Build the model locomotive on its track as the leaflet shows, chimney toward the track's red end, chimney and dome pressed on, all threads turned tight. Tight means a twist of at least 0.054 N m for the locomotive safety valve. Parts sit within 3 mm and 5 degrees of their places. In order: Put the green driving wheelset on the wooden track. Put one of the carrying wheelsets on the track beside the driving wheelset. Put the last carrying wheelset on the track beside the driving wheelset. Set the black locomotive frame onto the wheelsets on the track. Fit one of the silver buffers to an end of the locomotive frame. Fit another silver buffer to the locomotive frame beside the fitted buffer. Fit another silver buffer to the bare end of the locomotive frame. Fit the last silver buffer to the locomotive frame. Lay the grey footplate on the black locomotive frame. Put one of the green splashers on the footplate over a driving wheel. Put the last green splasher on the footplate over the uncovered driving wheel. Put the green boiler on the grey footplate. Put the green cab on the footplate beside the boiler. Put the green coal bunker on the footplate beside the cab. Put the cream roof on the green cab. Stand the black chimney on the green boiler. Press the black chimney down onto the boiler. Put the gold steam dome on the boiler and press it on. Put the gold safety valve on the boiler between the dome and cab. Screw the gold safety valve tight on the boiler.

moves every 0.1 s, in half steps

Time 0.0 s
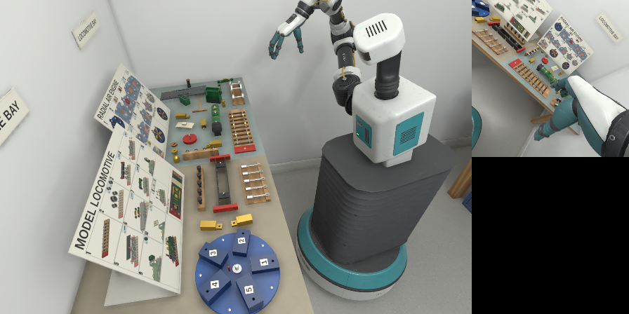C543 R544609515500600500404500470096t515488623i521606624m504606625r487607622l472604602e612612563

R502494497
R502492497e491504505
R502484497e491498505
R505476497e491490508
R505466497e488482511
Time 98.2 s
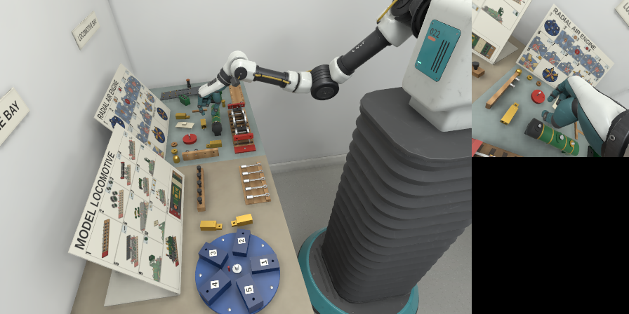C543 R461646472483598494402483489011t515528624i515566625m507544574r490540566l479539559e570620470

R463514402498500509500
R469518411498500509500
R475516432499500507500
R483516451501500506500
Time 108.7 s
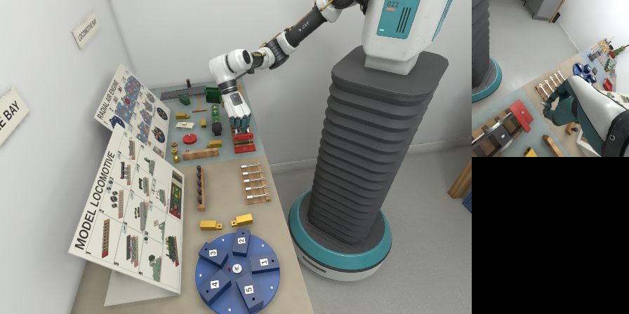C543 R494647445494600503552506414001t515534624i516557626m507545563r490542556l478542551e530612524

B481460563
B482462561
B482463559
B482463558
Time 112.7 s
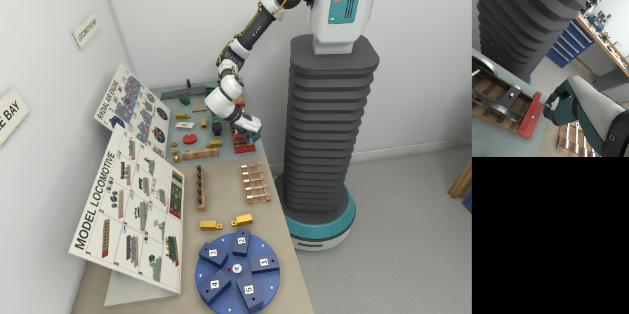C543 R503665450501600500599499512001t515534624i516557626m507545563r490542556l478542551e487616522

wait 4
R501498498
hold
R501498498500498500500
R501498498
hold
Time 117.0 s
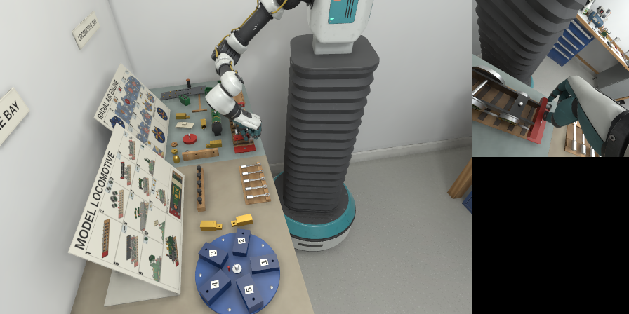C543 R503665456499600502600500507011t515528625i515566625m506543571r490540562l478539556e482611528

R501486498m500500505r500500502
R501464498m500500502r500500502l500500502
R501454498m500500502r500500502l500500501
R498458499r500500502
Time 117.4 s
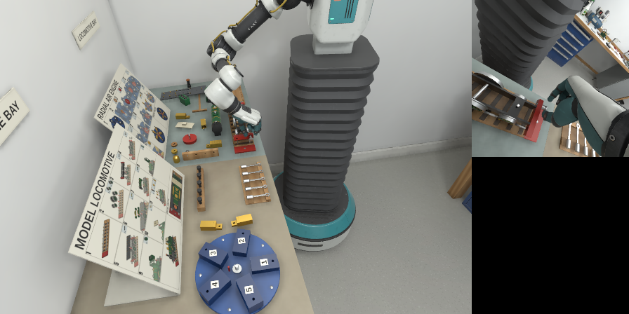C543 R503659455499600502600501507011t515528625i515566625m506543574r490540565l478540558e478606528

R484468498499500502500r500500502l501500501
R462474493499500504500
R436482490497498508500
R413488487497498510500
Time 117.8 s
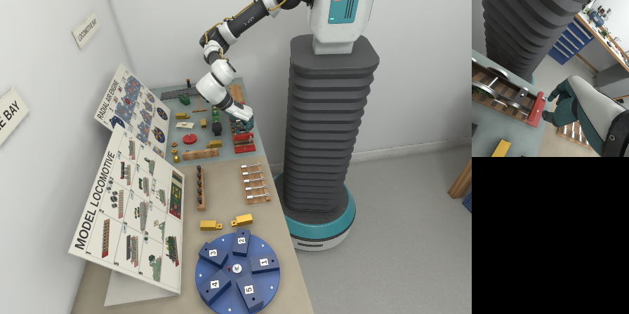C543 R493654454496600501600504508011t515528625i515566625m506543574r490540566l479540559e472598527

R397492484494498513500l500499500
R390494484494498513500
R387496484496496515500
R387498484496496515500
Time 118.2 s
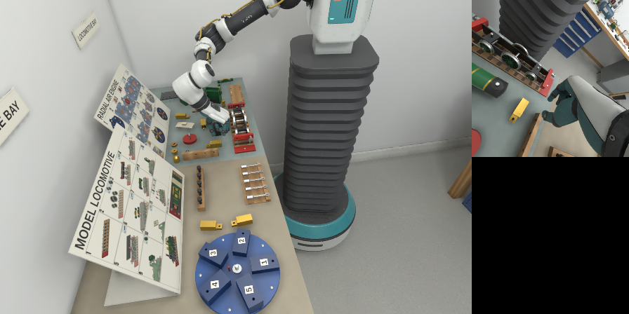C543 R470654451487599497599513509011t515528625i515566625m506543574r490540566l479539559e469593523

R388502483495498516500
R390508484495498516500
R403516487496498515500
R422526489496498512500
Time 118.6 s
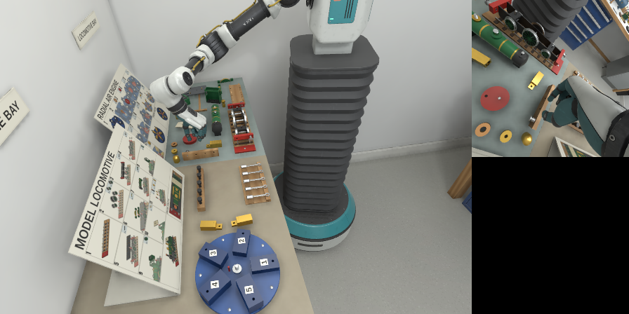C543 R448656447478597493597523510011t515528625i515566625m506543574r490540566l479539559e472597515

R448532492498498509500
R473534496
R493524499
R502510501
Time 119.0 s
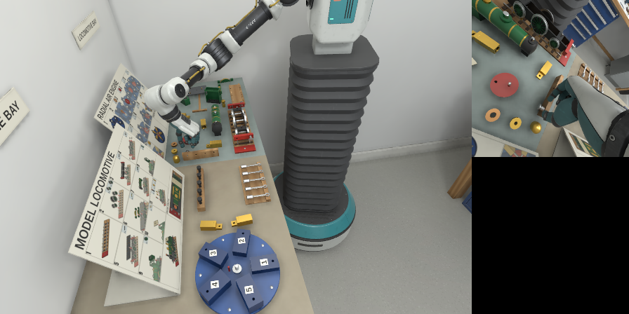C543 R442663446476597493596525510011t515528625i515566625m506543574r490540566l479539559e475602508

R503500500
hold
hold
hold
R499514502499500502500
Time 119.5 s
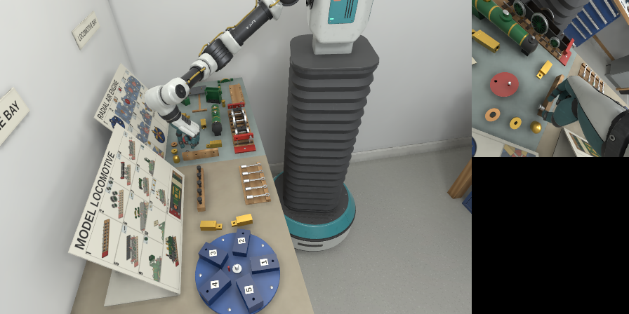C543 R442663446475597493596525510011t515528625i515566625m506543574r490540566l479539559e476602508

R493532502
R493538502
R494528501
R497514500
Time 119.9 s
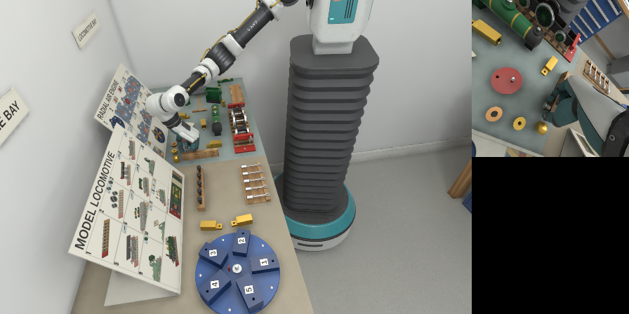C543 R440670446475597492596526510011t515528625i515566625m506543574r490540566l479539559e479605504

hold
hold
hold
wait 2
R503496502
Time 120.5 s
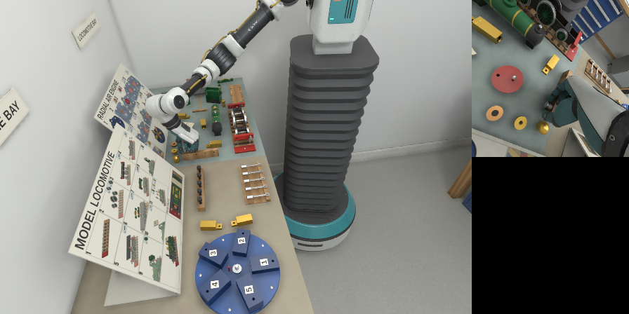C543 R440671446475596492596526510011t515528625i515566625m506543574r490540566l479539559e479605504

hold
hold
R503496502
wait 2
Rt500507499i500497500
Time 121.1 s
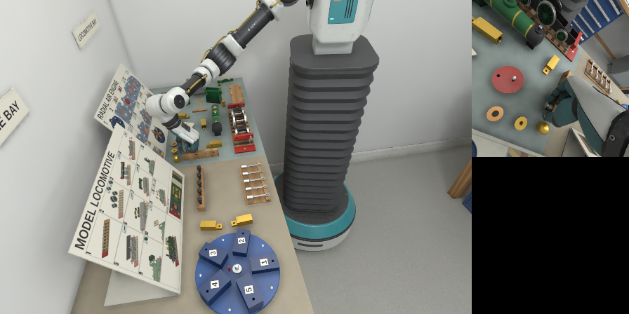C543 R440671447475596492596526510011t515528625i515566625m506543574r490540566l479539559e479605504

hold
Rt500506500i500496501
Rt500504500i500496500
Rt500503500i500495500
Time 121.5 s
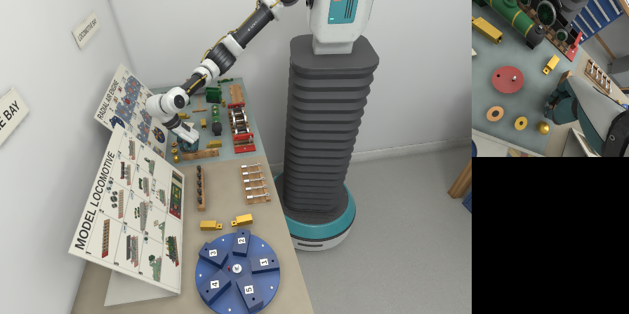C543 R440671447475596492596526510003t515535625i515562626m506543574r490540566l479539559e479605504

Rt501505500i501494500
Rt500502499i500498499
Rt501506498i501494498m500500498r500500498l500501499
Rt501507497i501493497m500500497r500500497l501500497
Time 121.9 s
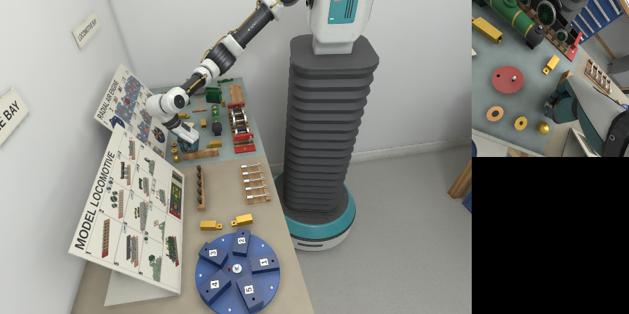C543 R440671447475596492596526510001t515536624i516560625m506543574r490540566l479539559e479605504

Rt501508498i501492498
Ri501493498m500500497r500500497l501501497
Rm500500497r500500497l501500497
Rm500500497
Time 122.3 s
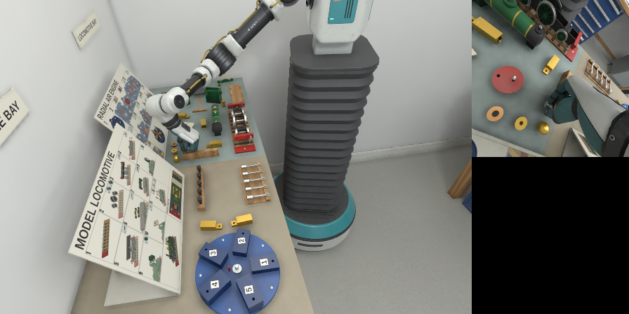C543 R440671447475596492596526510000t515537624i516559625m506544571r490540562l479540555e479605504

Rm500500497r500500497l500500498
hold
R503496502m500500497r500501498l500501498
R502496514
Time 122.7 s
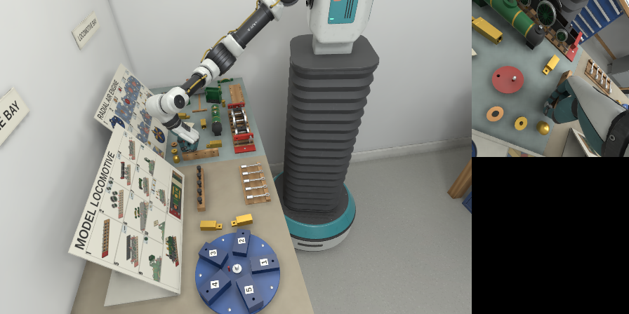C543 R440671447475596492596526510000t515537624i516559625m506544567r490540559l479540553e479605504

R500494526m500500497r500501498l500501499
R499486527
R499478520
R503466510m500501499r499501499l500501499
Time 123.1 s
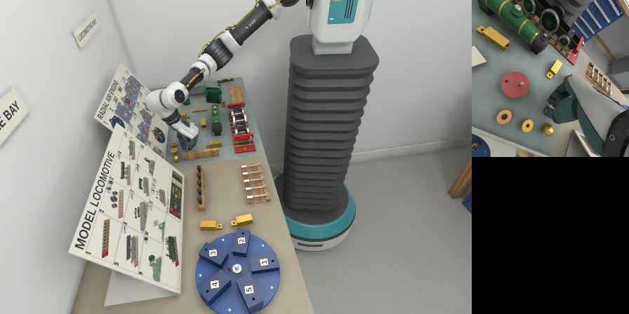C543 R439668451475596492596526510000t515537624i516559625m506544565r490541557l479541552e476603510

R505458504
R504450501502502501500
R506448499503504502500
R510448497503510505500
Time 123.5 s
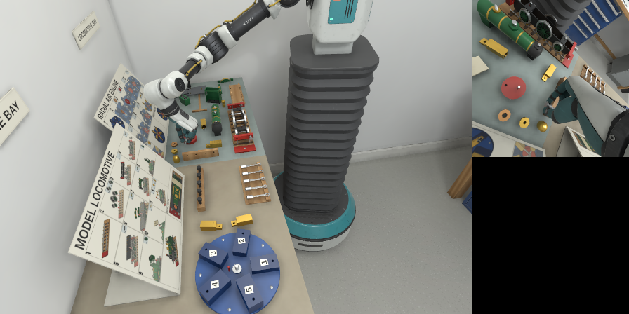C543 R440659451473596494596527509000t515537624i516559625m507545564r490541557l478542551e472597514

R514452498505516507500
R521462499510522510500
R525474497510528513500
R525486497510528513500
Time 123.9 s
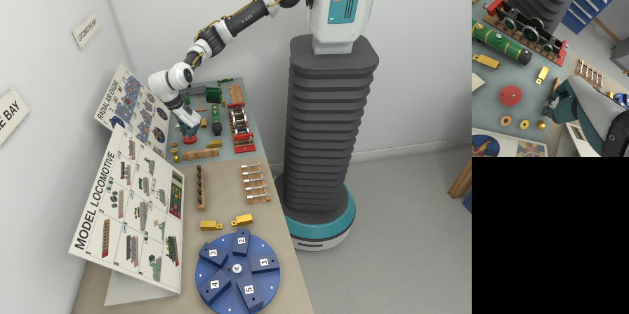C543 R443653451466594505594535495000t515537624i516559625m507545564r490541557l478542551e469593518

R522492495510528513500
R524496496510530513500
R525498494512532514500
R527500496512534514500
